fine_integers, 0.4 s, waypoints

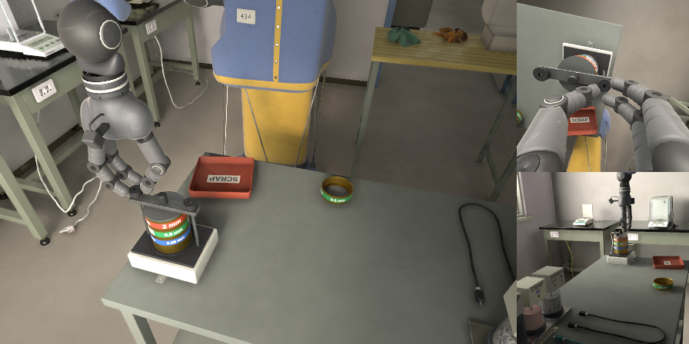R 882 -60 171, 0 0 -100, 6 -100 0, 9, tips 0 -16 177, 15 21 178, -15 10 176. Base. Camera 1289 267 580, -75 -19 -63, -24 97 -1
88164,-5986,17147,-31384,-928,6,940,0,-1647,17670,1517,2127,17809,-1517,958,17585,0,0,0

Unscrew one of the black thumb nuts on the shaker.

88407,-6817,17200,-28876,-12257,46,0,0,-731,17324,1517,1418,17608,-1517,906,17597,9,-4,0
